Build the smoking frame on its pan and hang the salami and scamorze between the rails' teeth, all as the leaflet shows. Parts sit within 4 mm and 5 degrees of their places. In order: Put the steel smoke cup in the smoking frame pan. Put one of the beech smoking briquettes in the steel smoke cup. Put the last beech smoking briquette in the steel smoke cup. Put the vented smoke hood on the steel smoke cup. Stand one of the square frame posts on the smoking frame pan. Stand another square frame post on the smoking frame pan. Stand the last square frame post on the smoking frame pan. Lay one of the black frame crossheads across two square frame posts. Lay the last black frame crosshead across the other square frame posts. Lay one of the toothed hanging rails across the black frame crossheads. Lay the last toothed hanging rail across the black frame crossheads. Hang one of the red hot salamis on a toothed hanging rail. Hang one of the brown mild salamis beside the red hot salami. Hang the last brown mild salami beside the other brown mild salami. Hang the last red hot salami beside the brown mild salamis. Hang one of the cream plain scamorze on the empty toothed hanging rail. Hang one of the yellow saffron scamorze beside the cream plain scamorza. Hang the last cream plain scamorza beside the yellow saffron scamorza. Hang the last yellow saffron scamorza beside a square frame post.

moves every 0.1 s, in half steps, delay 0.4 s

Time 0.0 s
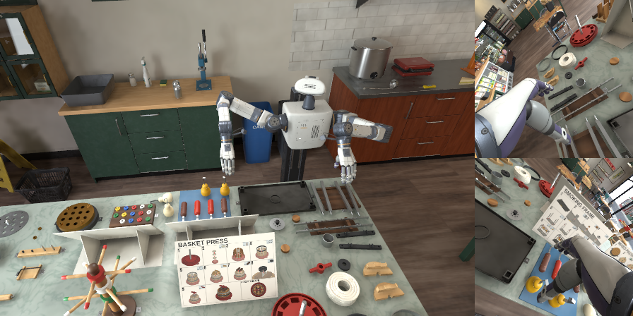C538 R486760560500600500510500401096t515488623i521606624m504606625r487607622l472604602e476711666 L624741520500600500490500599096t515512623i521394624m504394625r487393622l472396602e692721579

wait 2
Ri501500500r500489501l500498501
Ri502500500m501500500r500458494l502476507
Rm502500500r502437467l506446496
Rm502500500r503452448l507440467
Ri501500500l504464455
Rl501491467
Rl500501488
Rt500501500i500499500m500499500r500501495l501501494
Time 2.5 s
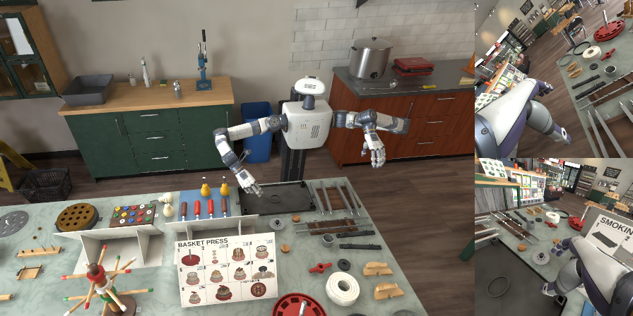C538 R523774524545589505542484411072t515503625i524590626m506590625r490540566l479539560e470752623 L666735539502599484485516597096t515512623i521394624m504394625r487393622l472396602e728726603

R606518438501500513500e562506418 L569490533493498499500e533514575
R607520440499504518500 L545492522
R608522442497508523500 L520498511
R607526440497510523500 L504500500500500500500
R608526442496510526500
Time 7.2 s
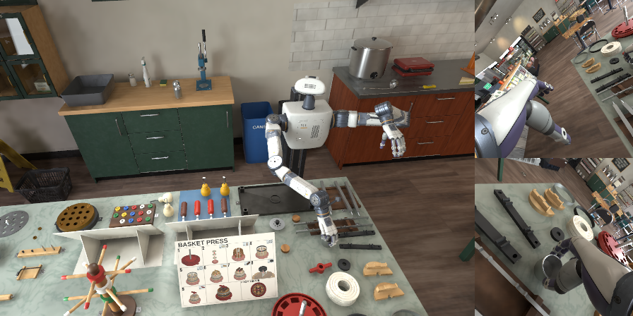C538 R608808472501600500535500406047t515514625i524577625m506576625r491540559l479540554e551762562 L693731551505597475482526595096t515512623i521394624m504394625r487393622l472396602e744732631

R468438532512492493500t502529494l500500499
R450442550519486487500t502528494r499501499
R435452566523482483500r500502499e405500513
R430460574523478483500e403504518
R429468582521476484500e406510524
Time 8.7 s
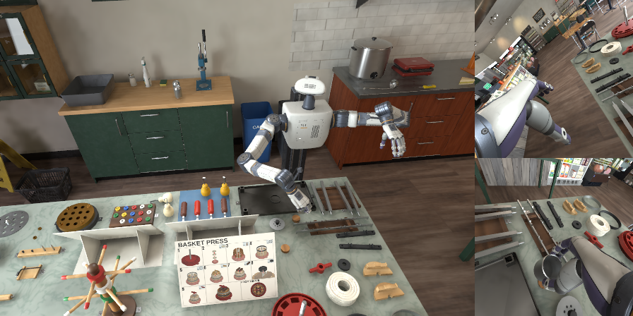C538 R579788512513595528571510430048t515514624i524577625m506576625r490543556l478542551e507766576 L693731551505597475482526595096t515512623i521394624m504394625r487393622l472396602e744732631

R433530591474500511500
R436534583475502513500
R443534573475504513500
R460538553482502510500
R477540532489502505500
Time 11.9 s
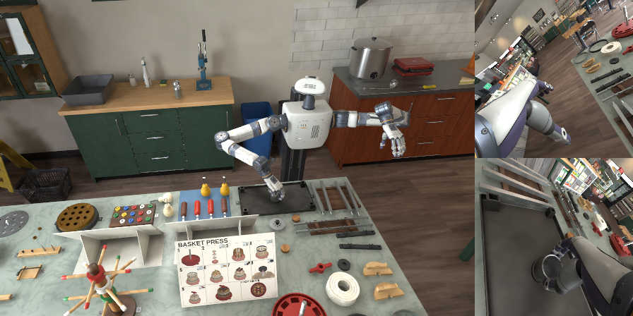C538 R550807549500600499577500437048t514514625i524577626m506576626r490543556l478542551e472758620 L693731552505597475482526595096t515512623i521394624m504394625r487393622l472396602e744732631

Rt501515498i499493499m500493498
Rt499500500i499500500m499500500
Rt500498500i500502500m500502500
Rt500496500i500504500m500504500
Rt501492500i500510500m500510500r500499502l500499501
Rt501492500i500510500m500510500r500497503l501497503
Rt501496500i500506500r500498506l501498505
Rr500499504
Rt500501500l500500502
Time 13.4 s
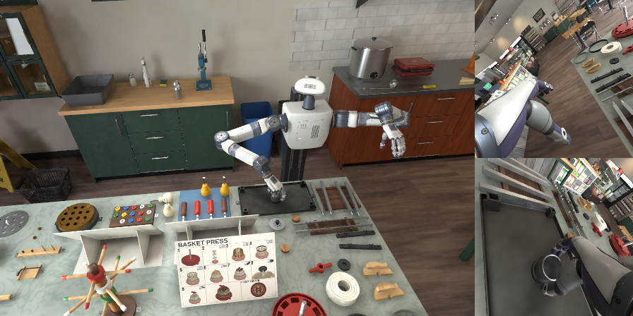C538 R550807549500600499577500437069t515504624i524589626m506589626r490540562l478539556e472758620 L693731552505597475482526595096t515512623i521394624m504394625r487393622l472396602e744732631

R503430446500528500500l501500501
R506442419502532499500
R505460397502530499500e544530417
R507478386500524500500e552526414
R505488382500522500500
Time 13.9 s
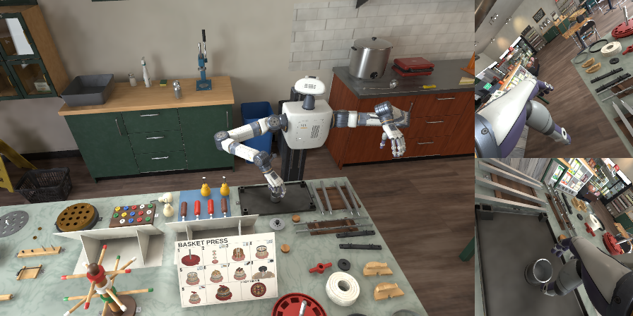C538 R550796547499600499573499432069t515505624i524589626m506589626r490540565l478539559e472757618 L693730552505597475482526595096t515512623i521394624m504394625r487393622l472396602e744732631

R505494382500522500500
R505498382498520501500
R506500379498520501500
R507504381498520501500
R505508382498520501500
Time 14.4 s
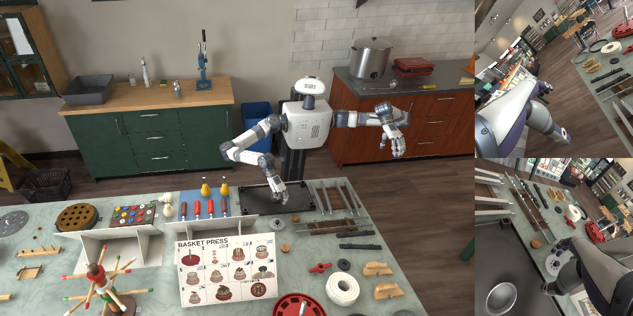C538 R552787523500600500556500417069t515505624i524589626m506589626r490540566l479539560e483764599 L693731552505597475482526595096t515512623i521394624m504394625r487393622l472396602e744732631

R505510382498520501500
R505516382498522501500
R505526382498526501500
R504546395499528503500
R502570416497532503500
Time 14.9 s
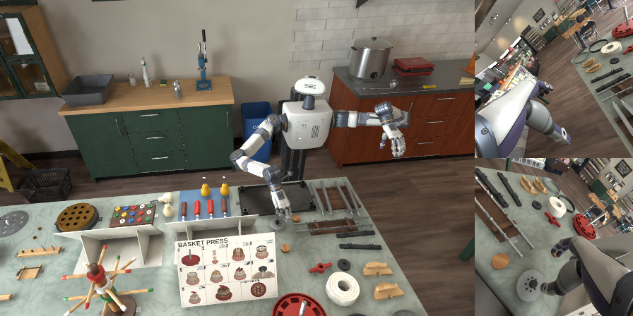C538 R553787494501600500541500409069t515505624i524589626m506589626r490540566l479539560e500765581 L693731552505597475482526595096t515512623i521394624m504394625r487393622l472396602e744732631

R500584441496528502500
R498580466496522502500
R499560483498512501500e518510496
Re504506500
R499510498
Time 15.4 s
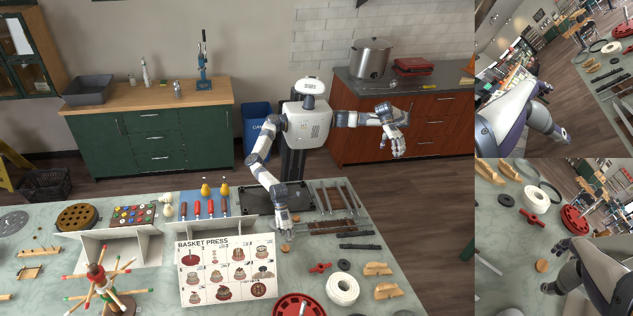C538 R555795468500600501520501402069t515505624i524589626m506589626r490540566l479539560e522762567 L694731551505597475482526595096t515512623i521394624m504394625r487393622l472396602e744732631

hold
hold
hold
R498516501t500505500i500496500m500496500
R498530501
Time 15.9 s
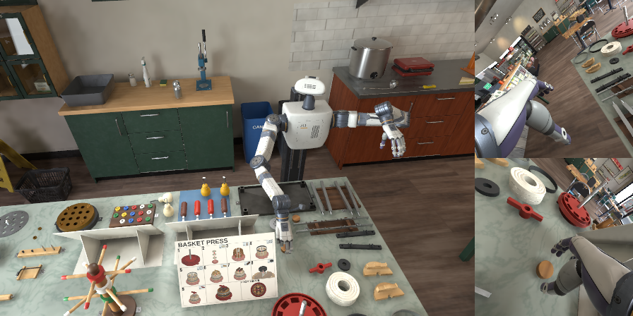C538 R554806463500600500510500401069t515505624i524589626m506589626r490540566l479539560e528764566 L693731551505597475482526595096t515512623i521394624m504394625r487393622l472396602e744733631

R498538501t500500499i500501500m500500499
R499532498t500506500i499498500m500497499r500500499l500500499
R500520500t500501500i500501500m500499500r500499500l500501500
R500508500t500506500i500497500m500496500r500500499l500500499
Rt500498500i500499499m500500501r500500501l500500501
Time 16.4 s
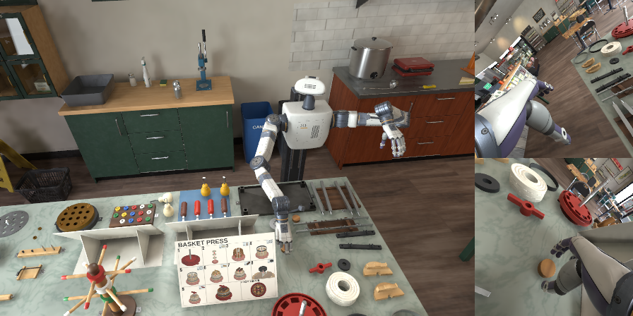C538 R554810464500600500510500401062t515509624i524585626m506585626r490540566l479539560e528766566 L693730552505597475482526595096t515512623i521394624m504394625r487393622l472396602e744732631

Rt500498500m500501500
Rm500501500
Rt500512500i500488500m500488500
Rt500512500i500487501
Rt500511500i500488500m500488500
Rt500504500i500495500
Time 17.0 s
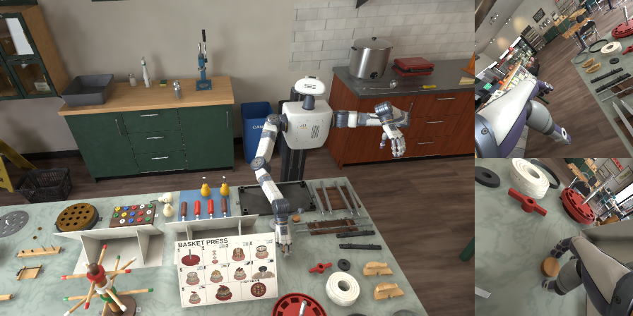C538 R554813463500600500510500401059t515510624i524584625m506584625r490540566l479539560e528768567 L693731552505597475482526595096t515512623i521394624m504394625r487393622l472396602e744732631

Rt501511498i499495499m500495498r500500498l500500499
Rt502525493i499490497m500490495r500500497l500500497
Rt503535488i498484496m500485494r500500497l501500497
Rm500484494r500500497l501501497
Rt504534488i498481495m499481494r500500497
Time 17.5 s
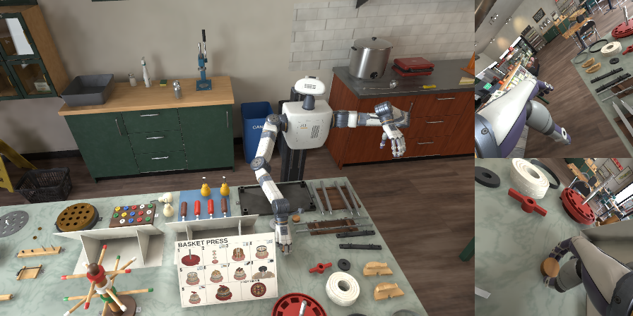C538 R554813463500600500510500401039t515518625i524572626m506572626r490540566l479539560e528768567 L693731552505597475482526595096t515512623i521394624m504394625r487393622l472396602e744732631

Rr500500497l500500498
Rr500500497l500500498
Rt503532489m501484494l500500498
Rt502530491i497482496m501485495r500501497l500501498
Rt502528491i497483496l500501498
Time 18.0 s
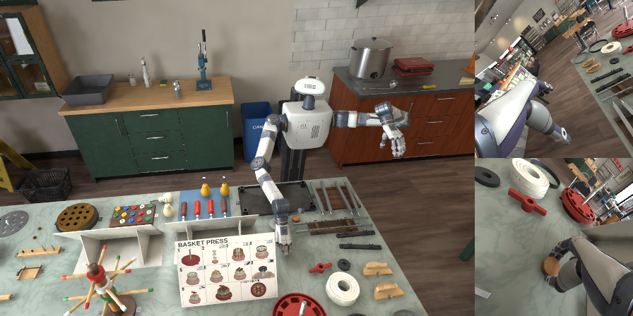C538 R554813463500600500510500401035t515522624i525573625m505572625r490540561l479540556e528768567 L693731552505597475482526595096t515512623i521394624m504394625r487393622l472396602e744732631

R499486503t502527492i497484496m500486495l500501498
R498460510500496500500t502525493i497485496m500487496r499501499
R498442529502490499500l500501499
R496440556504480498500t502524493i497486496m500488496r500501499
R492452580505470498500r500501499
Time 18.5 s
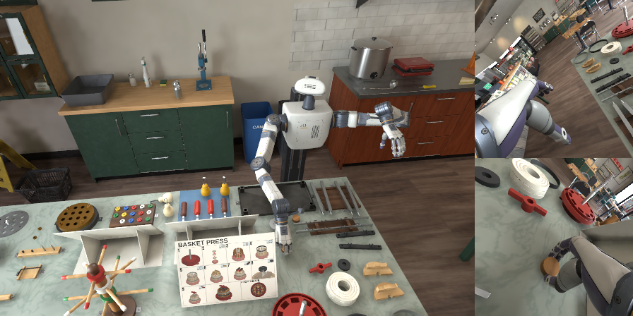C538 R554813463500600500510500401035t515521624i525572626m506572625r491541557l478541552e528768567 L693731552505597475482526595096t515512623i521394624m504394625r487393622l472396602e744732631

R489462594507464497500t502525493r500502499e413504545
R490470603507462497500t503528492i497484497m500486496
R491476609505462496500t503530491i497483496m500486495
R494482610502460495500
R492488611502460495500t503529491
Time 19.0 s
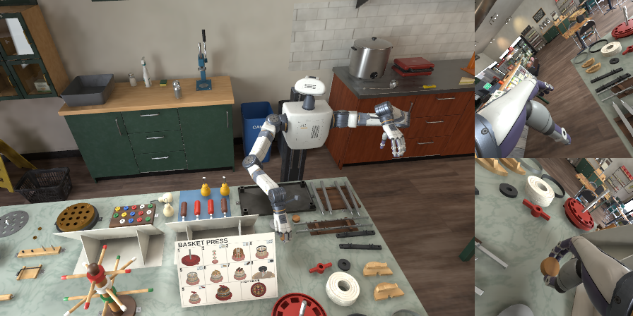C538 R553801475500600502525502403036t515521624i524572625m505571625r490542556l478542551e517767571 L694731552505597475482526595096t515512623i521394624m504394625r487393622l472396602e744733631

R494492610502460495500
R494494610502462495500t502528492i498484496
R494494612500462496500
R495494613498462496500
R497494613499460498500t502527492m501487496e445474568
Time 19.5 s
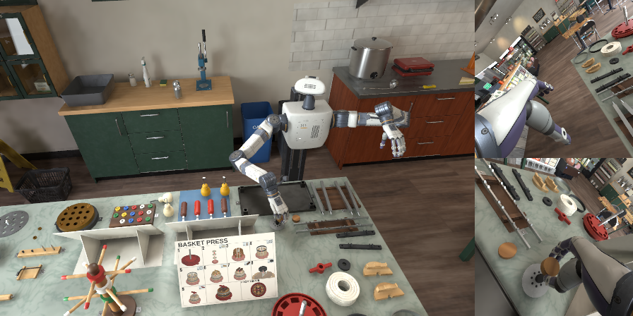C538 R551797501502600504554502416035t515521624i524572626m505571625r490543556l478542551e497769585 L693731552505597475482526595096t515512623i521394624m504394625r487393622l472396602e744732631

R499494612498460501500e449470568
R499494607496462502500
R500496605495464502500
R501506587496470502500
R502522560498480501500t502526493i497485496m500488496
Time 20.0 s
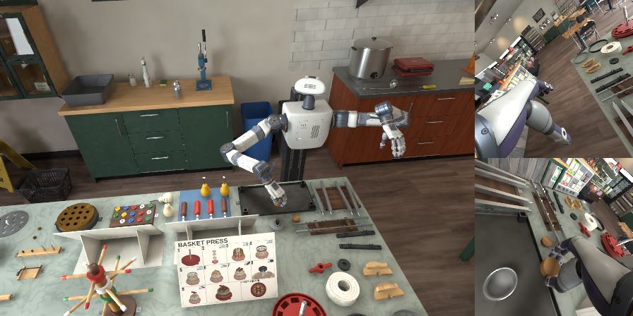C538 R550795528503600503578500437036t515521624i524572626m506571625r490543556l478542551e483767602 L693730552505597475482526595096t515512623i521394624m504394625r487393622l472396602e744732631

R503528531500488500500
R501518513
R499506503
hold
hold
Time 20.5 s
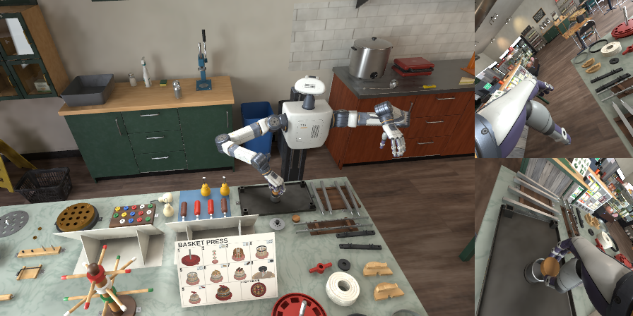C538 R550797548500600500591500458036t515521624i524572626m506571625r490543556l478542551e474760616 L693730552505597474482526595096t515512623i521394624m504394625r487393622l472396602e744732631

hold
Rt503527492m501487496 L500500500
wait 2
R500502500
R502506499
R502510499
R500512500
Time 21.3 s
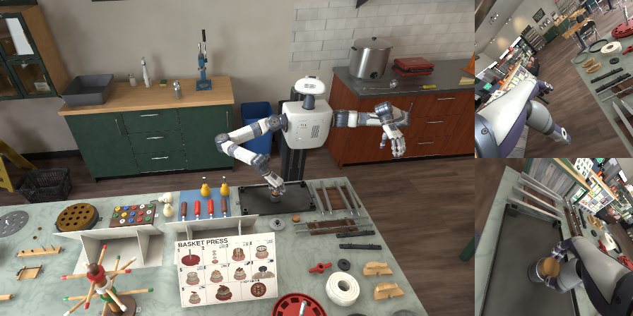C538 R550798549500600500591500459036t515521624i524572626m506571625r490543556l478542551e473760617 L693731552505597475482526595096t515512623i521394624m504394625r487393622l472396602e744732631

R500514500
R501514502
R501510502
R500504500
hold
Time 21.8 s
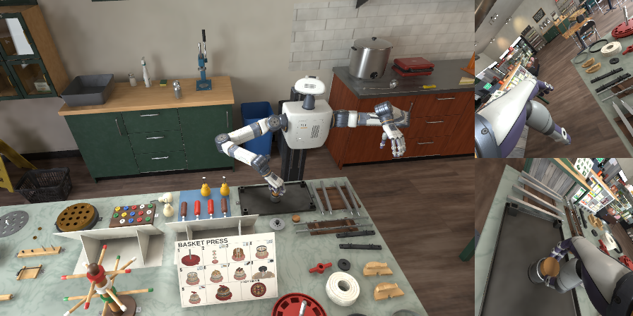C538 R550800549500600500591500459036t515521624i524572626m506571625r490543556l478542551e473760617 L693731552505597475482526595096t515512623i521394624m504394625r487393622l472396602e744732631

hold
Rt501514497i499492498m500493498
Rt500499500i500499500m500499500
Rt500498500i500502500m500502500
Rt500497500i500505500m500505500
Rt500493500i500509500m500509500r500499502l500499501
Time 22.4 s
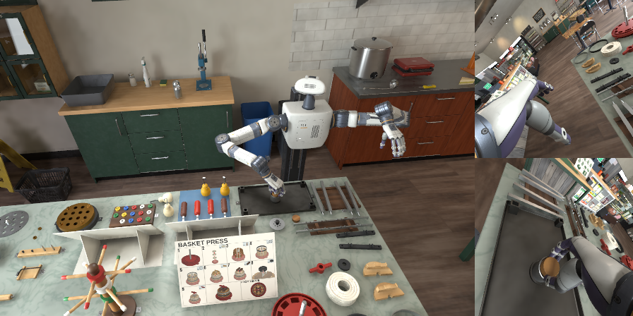C538 R550802549500600500591500459036t515521624i524572626m506571625r490543556l478542551e473761617 L693731552505597475482526595096t515512623i521394624m504394625r487393622l472396602e744732631

Rt500494500r500496504l501498505
Rt500497500i499503500r500499505l500499503
Rm500501500r500499503l501498503
Rt500501500r500501504l501498503
hold
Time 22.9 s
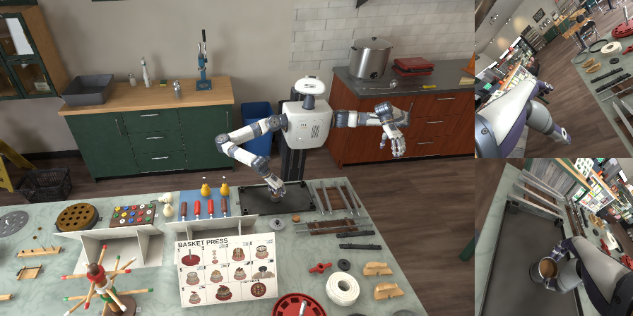C538 R550802549500600500591500459047t515516624i524578626m506577626r490543556l478542551e473761617 L693731552505597475482526595096t515512623i521394624m504394625r487393622l472396602e744732631

R500492500r500500503
R500480500l500500502
R505466491r500500502
R515458478500496500500r500499501
R531464456500490500500r500499501l500501501
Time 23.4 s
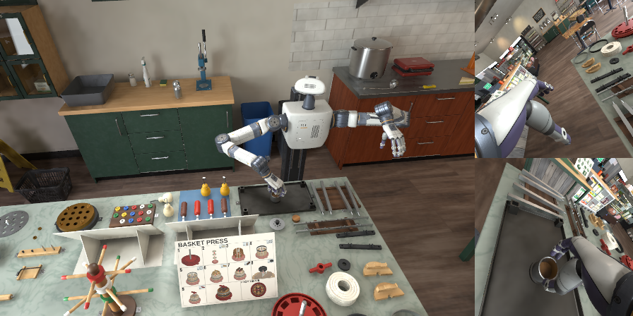C538 R550802549500600500591500459053t515513624i523581626m506581626r490541563l479538557e473761617 L693731552505597475482526595096t515512623i521394624m504394625r487393622l472396602e744732631

R545482432500486500500
R553496418500484500500
R557500412500484500500
R558504413500482500500
R560512413498482501500
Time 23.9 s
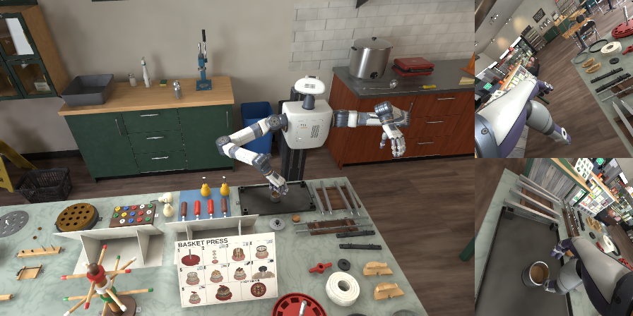C538 R553794545500600500592500462053t515513624i523581626m506581626r490540566l479539559e476763611 L693730552505597474482526595096t515512623i521394624m504394625r487393622l472396602e744732631

R557526416498484501500e579510426
R551542423498486501500e574508439
R538552437498488501500
R524554461498492501500
R513542479
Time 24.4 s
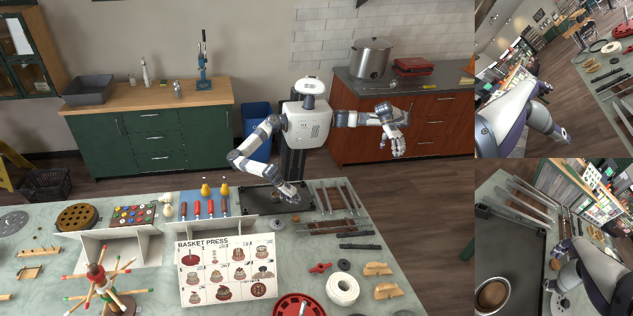C538 R567795525501600500597499475053t515513624i523581626m506581626r490540566l479539560e495772588 L693730552505597475482526595096t515512623i521394624m504394625r487393622l472396602e744732631

R504524494
hold
R498500501500500500500
hold
hold
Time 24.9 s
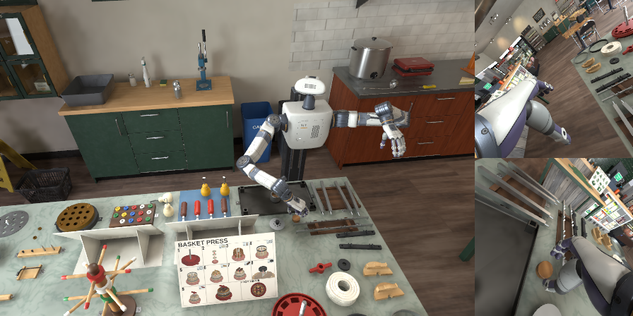C538 R575806511500600500599500484053t515513624i523581626m506581626r490540566l479539560e508775579 L694731551505597475482526595096t515512623i521394624m504394625r487393622l472396602e744732631

R500514500t500496500i500503500m500504500
R500530500
R500538500i500503500
R500532500
R500518500
hold
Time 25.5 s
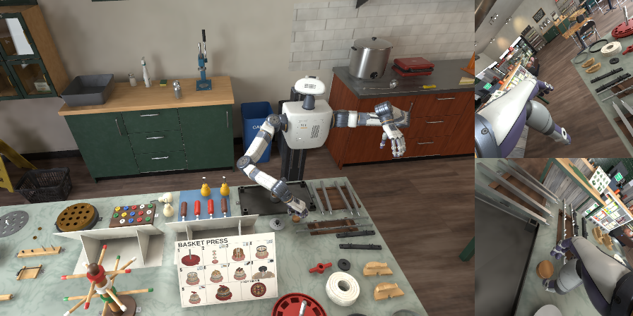C538 R575807511500600500599500484054t515512624i523581626m506582626r490540566l479539560e509775579 L693731552505597475482526595096t515512623i521394624m504394625r487393622l472396602e744732631

hold
hold
Rt501513500i500489500m500488500
hold
Rt500512500i500488500m500487500
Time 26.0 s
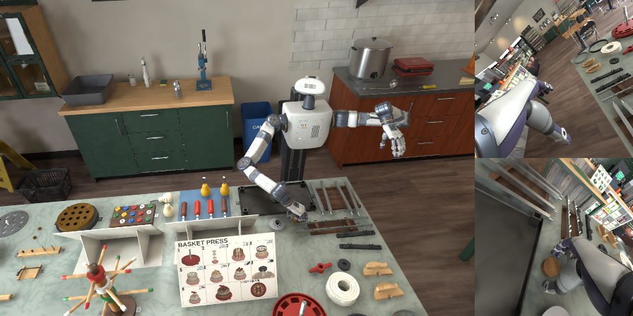C538 R575813511500600500599500484060t514509624i523584626m506585626r490540566l479539560e509778580 L693731552505597475482526595096t515512623i521394624m504394625r487393622l472396602e744732631

Rt500501499i500498499m500498499
Rt501514497i499493498m500494497r500500498l500500498
Rt502528492i499488497m500488495r500500497l501500497
Rt503534489i499484496m499485495r500500497
Rr500500497l501501497
Rt503534489i498482496m499483495r500500497
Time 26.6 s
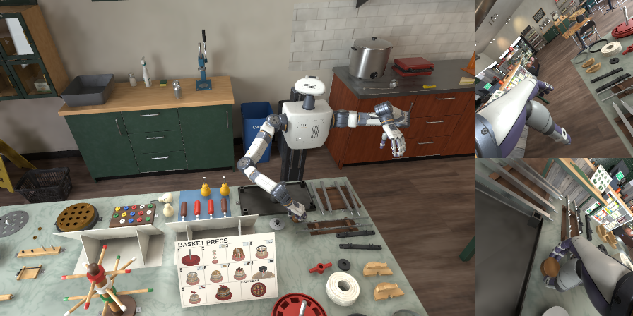C538 R575813511500600500599500484040t515519625i524573626m506573626r490540566l479539560e509778580 L693731552505597475482526595096t515512623i521394624m504394625r487393622l472396602e744732631

Rt503533489m500482494r500500497l500500498
Rr500500497l500500498
hold
Rt503532489m501483494r500501498l500501498
hold
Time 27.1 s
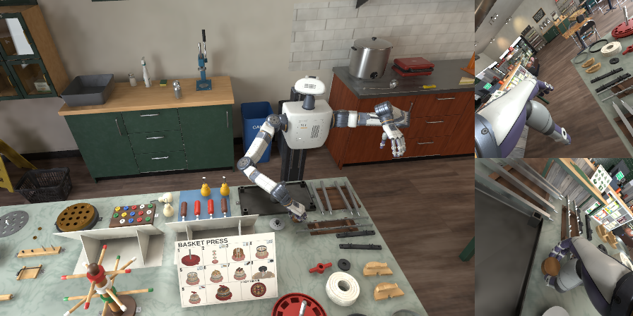C538 R575813511500600500599500484035t515522624i525573625m505573625r490540561l479540555e509778580 L693731552505597475482526595096t515512623i521394624m504394625r487393622l472396602e744732631

Rt502531490i497484496m501484495r499501498l500501498
hold
R497486503
R493462510t502530490r500502499
R479448527500506500500
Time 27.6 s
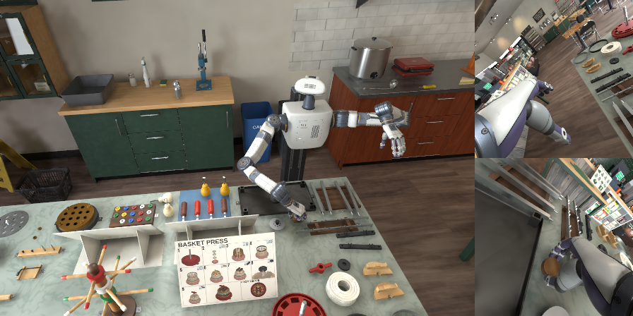C538 R575813511500600500599500484036t516522624i525572625m506573625r490541557l479541552e509778580 L693731552505597475482526595096t515512623i521394624m504394625r487393622l472396602e744732631

R460454553503512501500
R446464576503516501500m500485495
R442466587502518499500
R444464590499520498500e411470581
R446460591501520497500
R445464590502518499500
